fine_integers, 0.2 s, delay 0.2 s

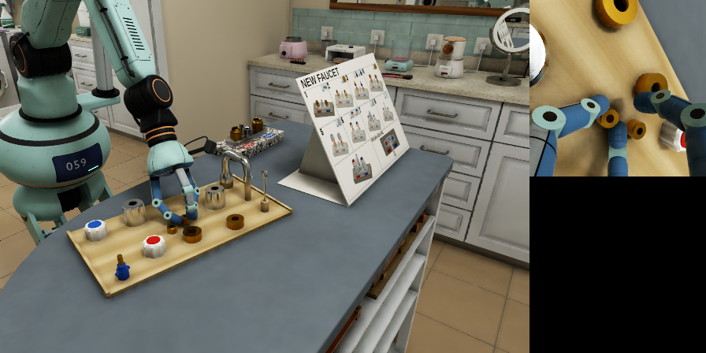R 599 -64 870, 54 -18 -82, 14 -95 29, 24, tips 0 -18 149, 21 13 146, -15 9 147. Camera 1140 -494 1292, -55 70 -45, 79 62 0
59947,-6378,86979,27667,3124,7902,2390,0,-1777,14860,2147,1258,14636,-1484,868,14678

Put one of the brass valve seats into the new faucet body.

58969,-4004,91011,27656,3667,8164,903,0,-1530,14767,2118,1211,14654,-978,54,14368
